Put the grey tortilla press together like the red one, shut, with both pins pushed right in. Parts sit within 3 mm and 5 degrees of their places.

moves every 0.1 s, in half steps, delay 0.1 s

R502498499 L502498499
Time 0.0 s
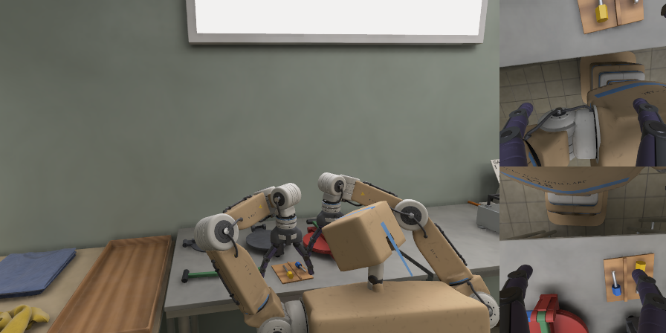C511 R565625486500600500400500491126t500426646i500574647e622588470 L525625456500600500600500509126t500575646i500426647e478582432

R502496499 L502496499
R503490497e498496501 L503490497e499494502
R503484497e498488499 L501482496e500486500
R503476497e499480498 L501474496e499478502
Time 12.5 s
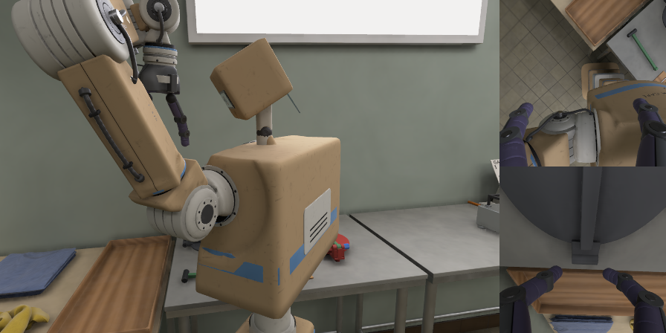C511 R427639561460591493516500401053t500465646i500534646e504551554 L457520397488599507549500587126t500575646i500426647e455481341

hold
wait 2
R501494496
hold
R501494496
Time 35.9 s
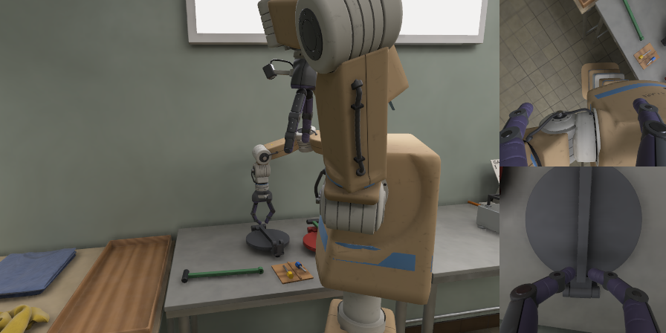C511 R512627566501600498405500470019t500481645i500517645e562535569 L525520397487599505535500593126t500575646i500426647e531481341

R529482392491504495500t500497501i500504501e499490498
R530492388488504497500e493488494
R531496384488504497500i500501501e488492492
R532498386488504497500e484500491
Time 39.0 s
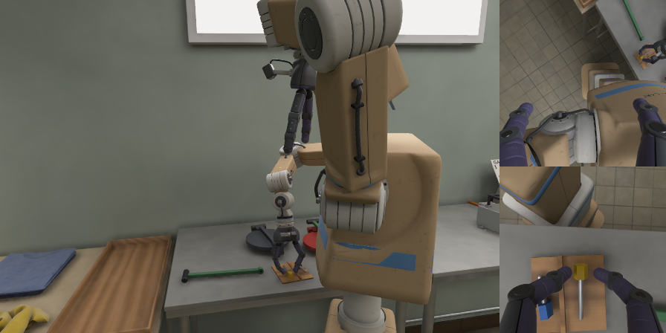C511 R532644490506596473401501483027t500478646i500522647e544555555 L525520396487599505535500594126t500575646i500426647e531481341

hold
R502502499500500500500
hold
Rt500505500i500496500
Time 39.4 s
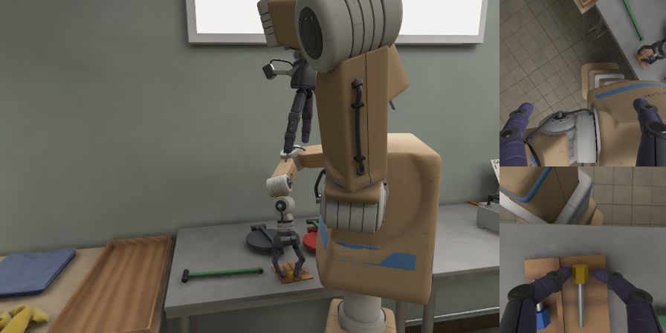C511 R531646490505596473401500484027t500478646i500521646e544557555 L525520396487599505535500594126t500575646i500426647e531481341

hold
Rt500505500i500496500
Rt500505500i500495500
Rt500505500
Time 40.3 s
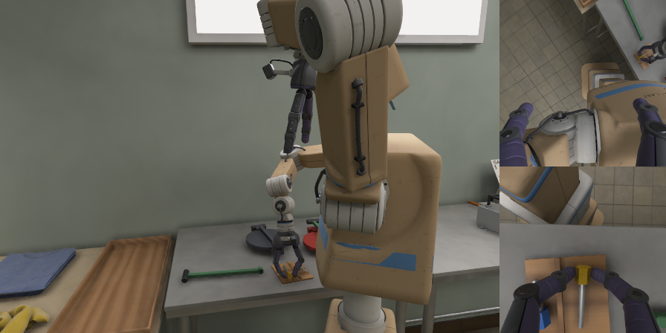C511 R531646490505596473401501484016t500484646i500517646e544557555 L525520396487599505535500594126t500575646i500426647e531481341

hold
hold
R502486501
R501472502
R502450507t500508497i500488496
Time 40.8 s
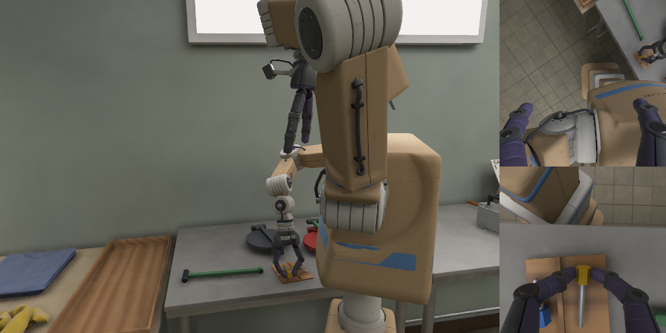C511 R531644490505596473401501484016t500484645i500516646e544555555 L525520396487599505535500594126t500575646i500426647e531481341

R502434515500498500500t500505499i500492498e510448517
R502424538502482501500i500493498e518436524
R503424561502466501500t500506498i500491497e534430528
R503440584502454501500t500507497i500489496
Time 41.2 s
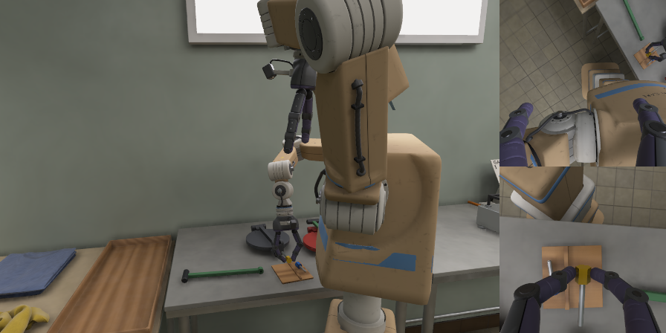C511 R532630498507597475404500473017t500484646i500517646e548543560 L525520396487599505535500594126t500575646i500426647e531481341

R503460601504450499500t500509497i500488496
R504482611504450499500i500486495
R505492616504450501500t500510496i500485494
R505498614504450501500
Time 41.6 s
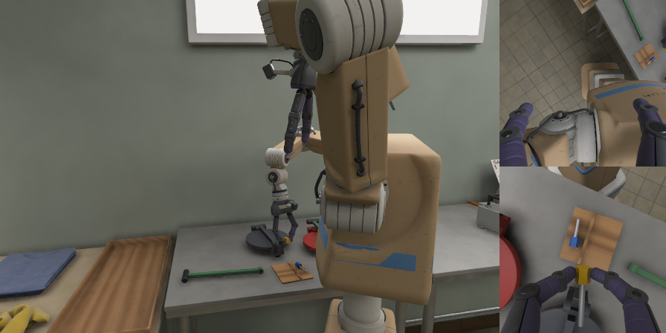C511 R532625520514597480419500442016t500484646i500516646e559537567 L525520396487599505535500594126t500575646i500426647e531481341

R505498614506450502500
R505498616506450502500e523480508
R505498614505450504500
R503498615505448504500
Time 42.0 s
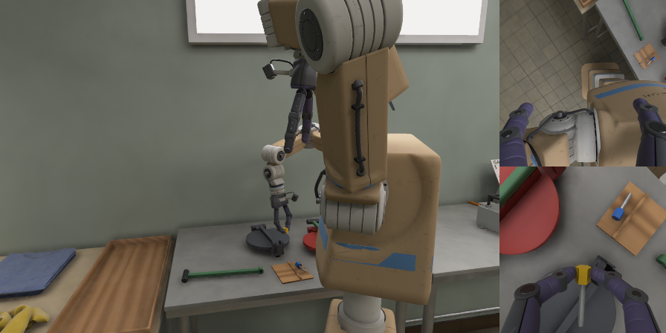C511 R533625543518598488444500417016t500484646i500516646e565534570 L525520396487599505535500594126t500575646i500426647e531481341

R505498614505450504500
R505498614505450504500
R505498616505448504500
R506502612505450504500
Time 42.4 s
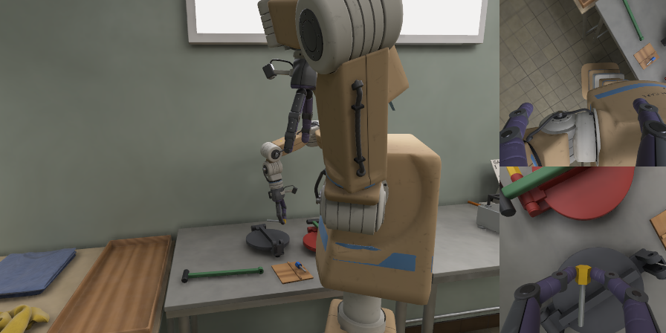C511 R534625570518598497481500402016t500484646i500516646e569533571 L525520397487599505535500594126t500575646i500426647e531481341

R504508611503450505500e500498500
R503524605503450505500
R504538595505452505500e489528501
R505554570505456504500e489548501
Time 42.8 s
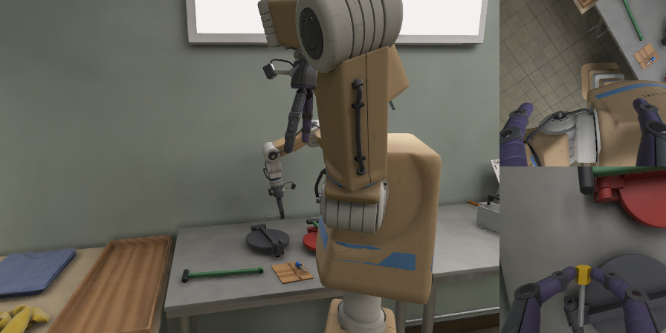C511 R534630589516599502511500401016t500484646i500516646e568535571 L525520397487599505535500593126t500575646i500426647e531481341

R504558543503464503500e495554503
R503552520503474503500e499548502
R502536507501484502500
R502516501501492502500
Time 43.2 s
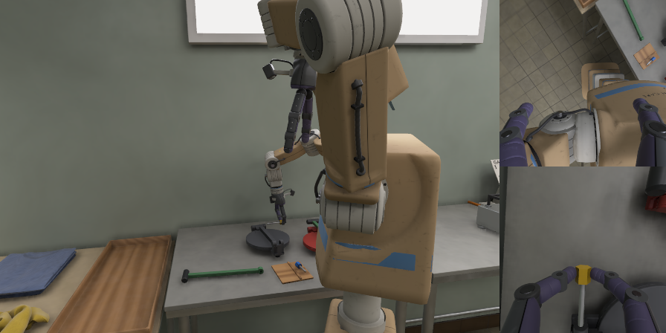C511 R535641595514599505529501404016t500484646i500516646e568544572 L525520397487599505535500594126t500575646i500426647e531481341

Rt500507497i500490496
Rt500504498i500494498
R501496498502500501500
hold
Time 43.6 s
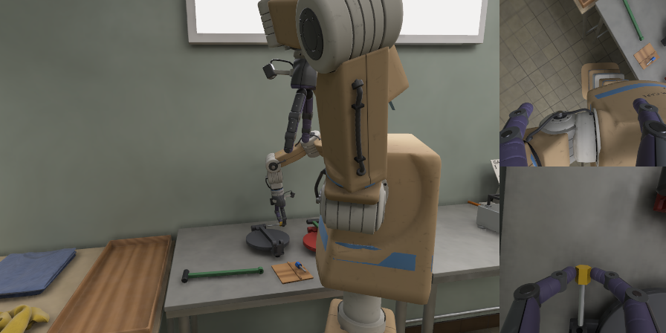C511 R535642595513599506531502405017t500484646i500517646e568544572 L525520397487599505535500594126t500575646i500426647e531481341

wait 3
R501496496
R502494494
hold
R501496496
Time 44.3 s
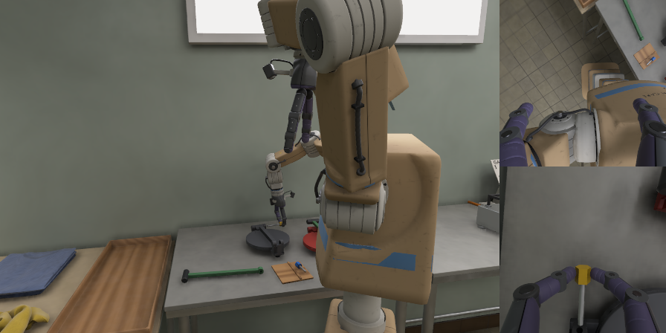C511 R535641595513599506531502405017t500484646i500517646e568544572 L525520397487599505535500594126t500575646i500426647e531481341

hold
hold
R497496497
R493494496499500502500
R491494493
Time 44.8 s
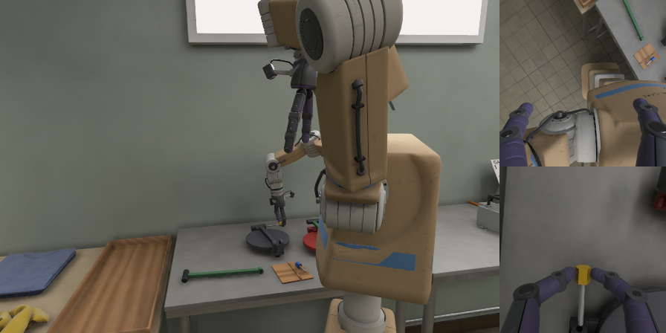C511 R533641594512599506531502405017t500484646i500517646e568544572 L525520397487599505535500594126t500575646i500426647e531481341

R491496493
R490496493
R489496495
R490496493
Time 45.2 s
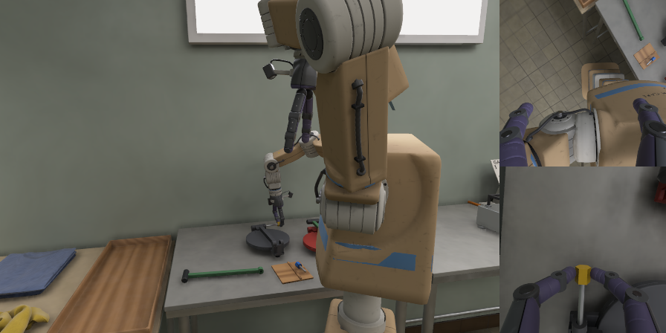C511 R531641594512599506531502405017t500483646i500517646e566544571 L525520397487599505535500594126t500575646i500426647e531481341

R491498493
R490496493
R486496492
R480496490500502500500
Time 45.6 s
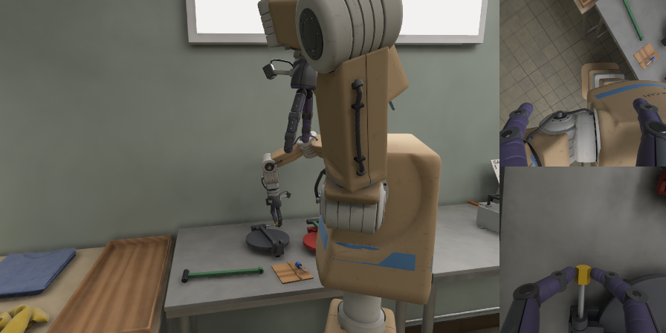C511 R529641593512599506531502405017t500483646i500517646e563545570 L525520397487599505535500594126t500575646i500426647e531481341

R474498489
R471496485
R471496485
R470496487
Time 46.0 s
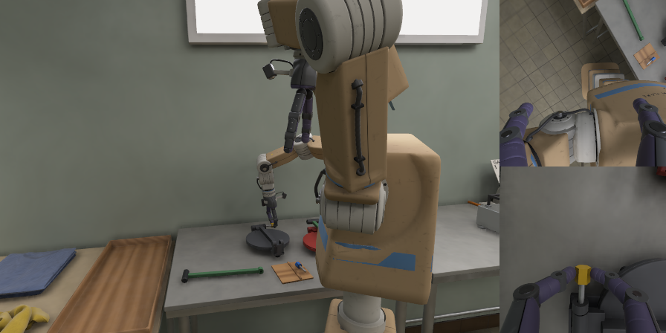C511 R523641591512599506530502405017t500483646i500517646e557546567 L525520397487599505535500594126t500575646i500426647e531481341

R472496488
R476496489t500506498i500493498
R482496491502498501500t500507498i500492497
R490498493t500505498i500494498
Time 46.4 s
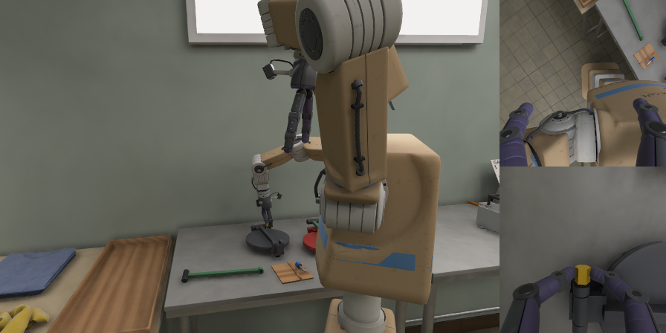C511 R517641589512599506530502405017t500483646i500516646e552547563 L525520397487599505535500594126t500575646i500426647e531481341

hold
Rt500506498i500493498
Rt500508498i500491497
Rt500506498i500493498
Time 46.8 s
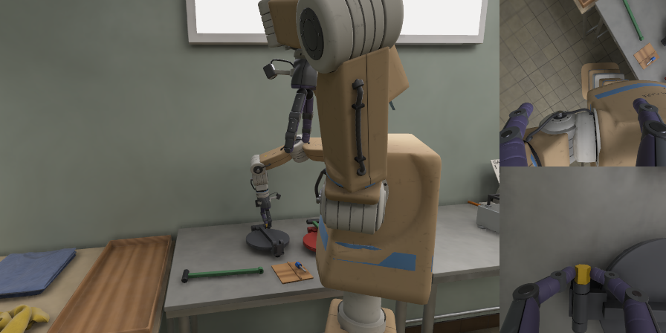C511 R517641589512599506531502405017t500483646i500516646e551547563 L525520397487599505535500594126t500575646i500426647e531481341

Rt500502499i500498499
Rt500498500i500501500
Rt500496500i500503500
Ri500504500
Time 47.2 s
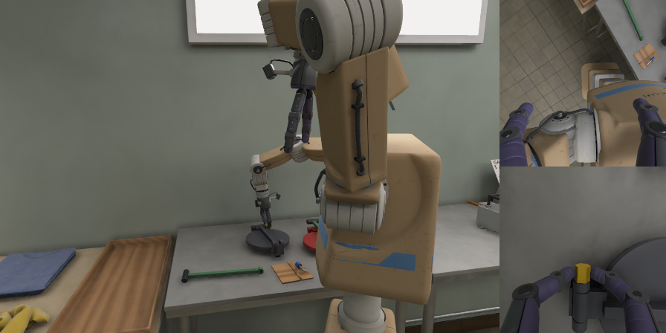C511 R517641589512599506531502405020t500481646i500517646e551547562 L525520397487599505535500594126t500575646i500426647e531481341

Ri500503500
Rt500498500i500502500
Ri500502500
R502494499
R503484497
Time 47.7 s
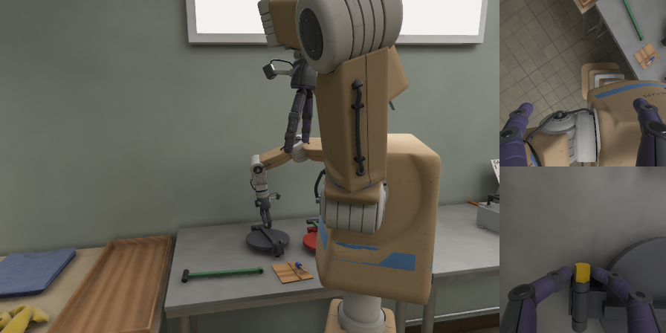C511 R517641589512599506531502405027t500478646i500521646e551547563 L525520397487599505535500594126t500575646i500426647e531481341

R500472494500498500500
R493460479498488499500
R485454465498476499500t500499500
R473456440501454498500
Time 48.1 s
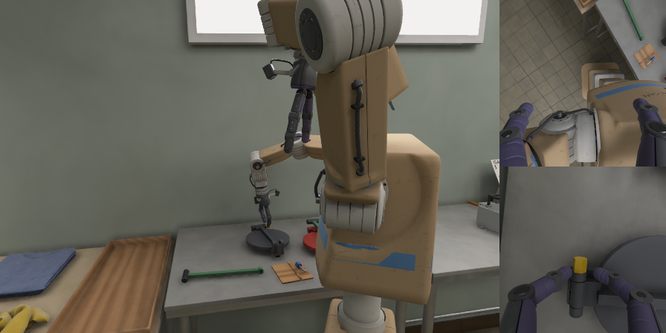C511 R514634584512599507542502409028t500477646i500522646e552542563 L525520397487599505535500594126t500575646i500426647e531481341

R464466423501434498500
R457478411501424498500
R455488408501422498500
R454494406501420498500e461482462
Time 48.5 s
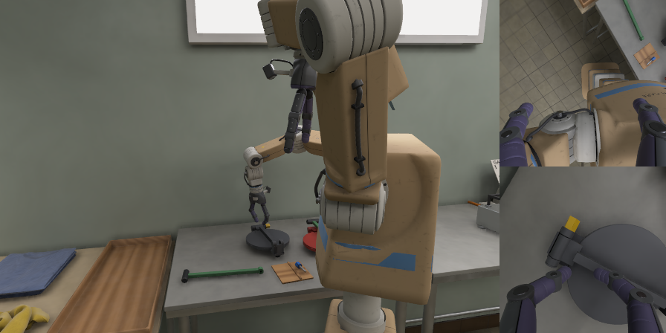C511 R505630567507599514583502444028t500477646i500522646e548537559 L525520396487599505535500594126t500575646i500426647e531481341

R455496404501418498500e460480457
R455496404500418500500
R458498407500420500500
R455496408500420500500
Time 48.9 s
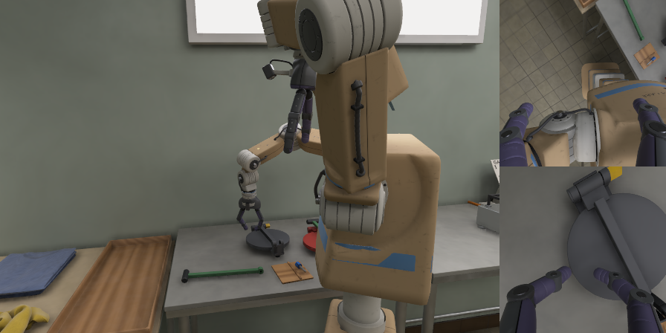C511 R495630548499599516600501499028t500477646i500522646e541533551 L525520396487599505535500594126t500575646i500426647e531481341

R453498408500420500500
R453498408502420501500
R455498408502420501500
R455496410501420502500
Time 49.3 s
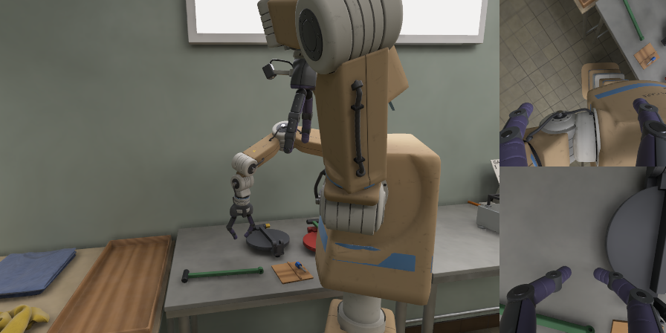C511 R484630529491598515584500554029t500477646i500522646e533532540 L525520396487599505535500594126t500575646i500426647e531481341

R455496410499420502500
R455498410499420502500
R456500413499420502500e476512445
R456506413501420502500e477526448
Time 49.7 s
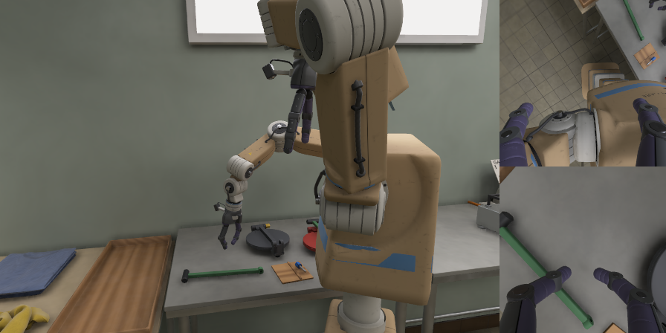C511 R474630510484598508541500591029t500477646i500522646e528532528 L525520396487599505535500594126t500575646i500426647e531481341

R459514418501424502500e479534448
R465524434499436504500e484532454
R474530451499446504500e488538468
R487530473499460502500e490536485
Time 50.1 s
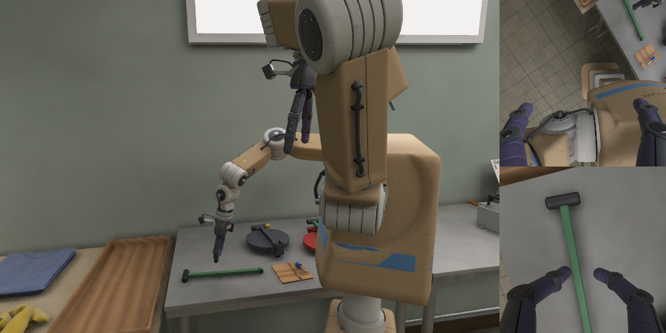C511 R467635498481598501502500600029t500477646i500522646e524539519 L525520396487599505535500594126t500575646i500426647e531481341

R496524491499472502500e497528495
R501514498e498516499
R502502501499496502500e499510502
hold
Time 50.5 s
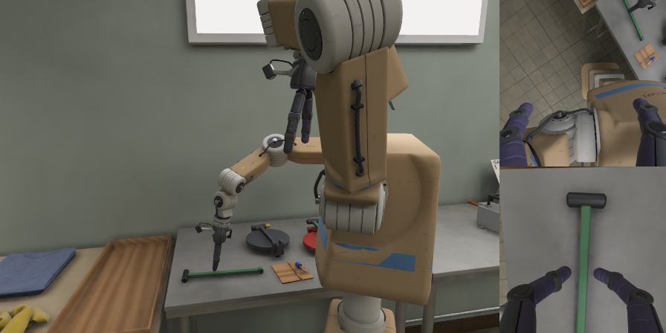C511 R466639496480598498490500599029t500477646i500522646e524542518 L525520396487599505535500594126t500575646i500426647e531481341

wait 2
R504498501
R505500504
hold
R505498504
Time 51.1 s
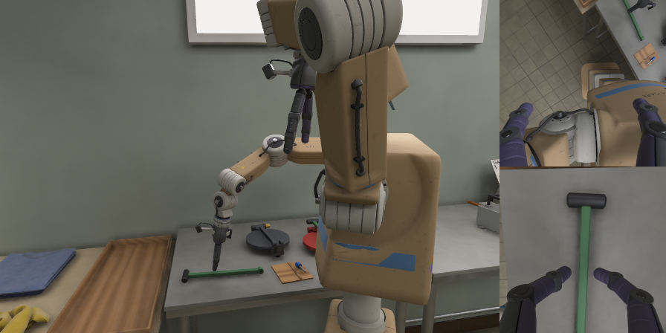C511 R467639496480598498490500599029t500477646i500522646e524543519 L525520396487599505535500594126t500575646i500426647e531481341

hold
hold
hold
R502508501
R502518501
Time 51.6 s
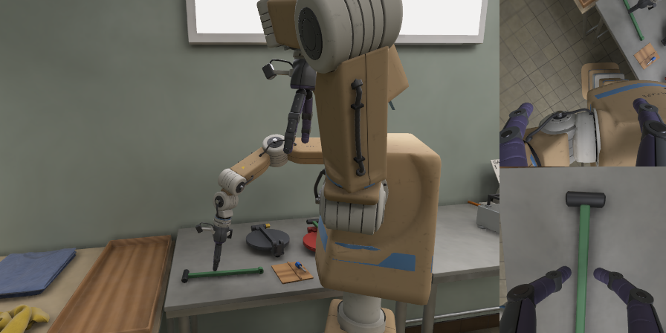C511 R467639496480598498490500599029t500477646i500522646e524543519 L525520396487599505535500594126t500575646i500426647e531481341

R501528502
R501532502
R504528501
R504520501e499526496
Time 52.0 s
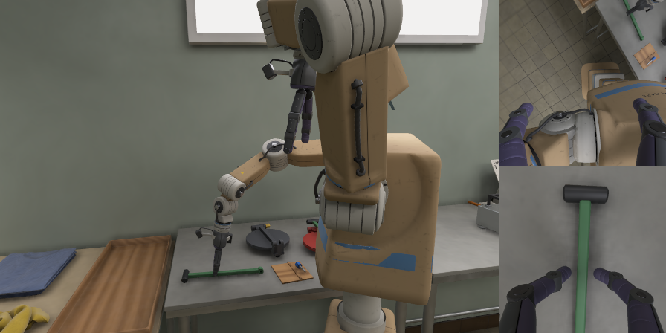C511 R467646496481598498490500599029t500477646i500522646e524548517 L525520396487599505535500594126t500575646i500426647e531481341

R504508501e500520500
R504502501
hold
Rt500505500i500496500
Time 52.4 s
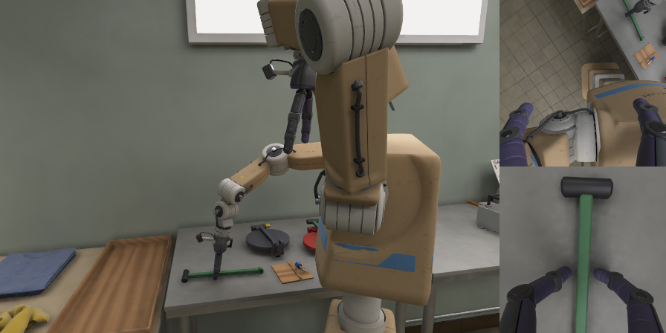C511 R467648496480598498490500599029t500477646i500522646e524550517 L525520396487599505535500594126t500575646i500426647e531481341

hold
Rt500505500
Rt500505500i500496500
Rt500505500
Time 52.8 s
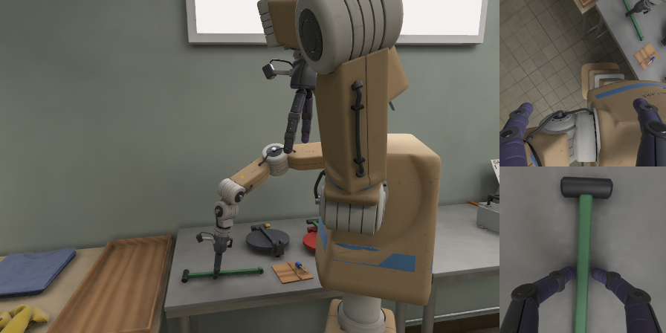C511 R467648496480598498490500599019t500482646i500518646e524550517 L525520396487599505535500594126t500575646i500426647e531481341

Rt500505500i500496500
Rt500500499i500496501
Rt500501499i500501500
Rt500513495i500484493
Rt500525488i500468481
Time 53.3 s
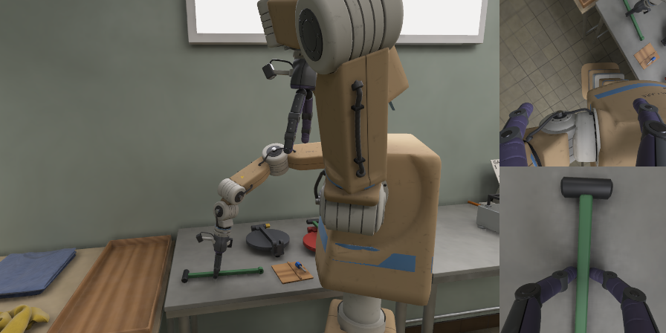C511 R467648496480598498490500599014t500485646i500515647e524550517 L525520396487599505535500594126t500575646i500426647e531481341

Rt500532481i500458471
Rt500530482
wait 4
R501494502
hold
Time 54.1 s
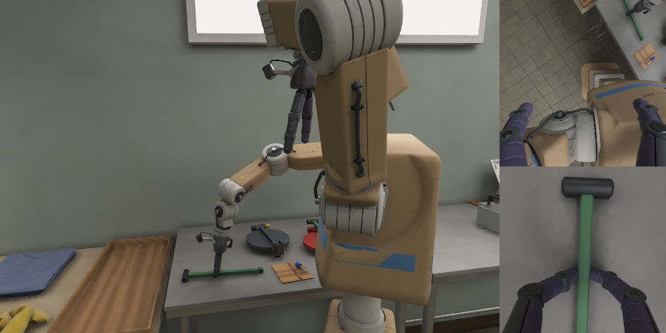C511 R467648496480598498490500599009t500489645i500514646e524551517 L525520396487599505535500594126t500575646i500426647e531481341

hold
hold
R504482499
R506470502
R505452505500504500500
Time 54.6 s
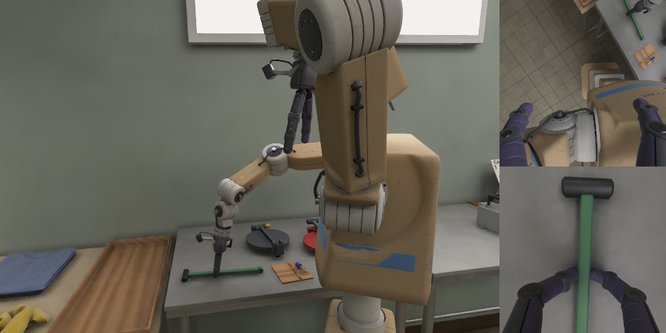C511 R466645497480598498490500599009t500489645i500514646e524549518 L525520396487599505535500594126t500575646i500426647e531481341

R510438509500510500500
R516424517500520500500
R521422529500530500500
R531430544498536499500
